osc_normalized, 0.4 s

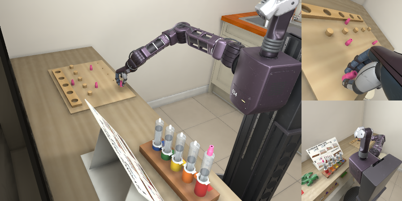R 503 -460 81, 1 -1 -100, 62 -79 1, 9, tips 13 28 104, 20 50 105, 5 51 105, -8 34 50, -18 33 45. Base. Camera 730 676 765, -27 -78 -56, -95 29 6

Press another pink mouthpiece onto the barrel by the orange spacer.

[-0.101, 0.543, 0.174, 0.001, 0.005, 0.411, 1.00, 0.000, 0.000, 0.000, 0.000, -0.006, -0.003, 0.000, 0.000, 0.000, 0.000, 0.002, -0.008, -0.001, 0.003, -0.006, 0.000, 0.000, 0.000]
